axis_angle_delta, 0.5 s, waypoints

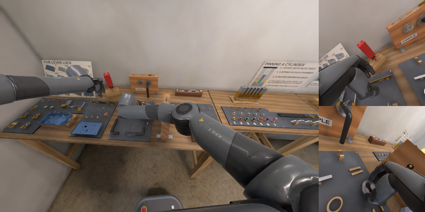R 629 48 29, 1 0 -100, 40 -92 0, 38, tips 17 19 124, 26 74 125, 6 74 125, -13 40 67. L 726 343 163, 0 0 -100, -99 -12 1, 35, tips 17 -21 124, 26 -72 125, 6 -73 124, -13 -40 67. Base. Camera 131 -6 613, 70 -5 -71, -7 -100 0

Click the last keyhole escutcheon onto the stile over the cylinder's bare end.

right gripper: 1.5; thumb: 0.0 0.5 0.0; index: -0.1 -1.1 0.0; middle: 0.0 -0.1 0.0; ring: 0.0 0.0 0.0
left position: 0.0 0.0 0.0; gripper: 3.6; thumb: 0.0 -0.1 0.0; index: 0.0 -0.1 0.0; middle: 0.0 0.0 0.0; ring: 0.0 -0.1 0.0
base: 0.0 0.0 0.0
